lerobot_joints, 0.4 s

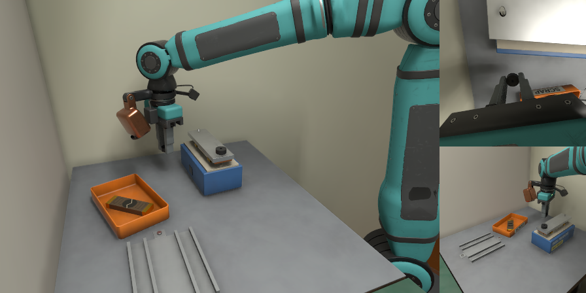R joints 7 2 104 0 74 -55, 667 -70 78, 0 0 -100, -74 67 0, 25. Camera 436 609 402, 12 -90 -42, -99 -13 0
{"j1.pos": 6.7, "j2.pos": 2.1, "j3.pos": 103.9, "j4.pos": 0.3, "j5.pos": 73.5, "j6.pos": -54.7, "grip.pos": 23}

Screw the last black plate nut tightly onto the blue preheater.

{"j1.pos": 8.9, "j2.pos": -0.6, "j3.pos": 100.9, "j4.pos": 0.1, "j5.pos": 79.4, "j6.pos": -113.1, "grip.pos": 18}
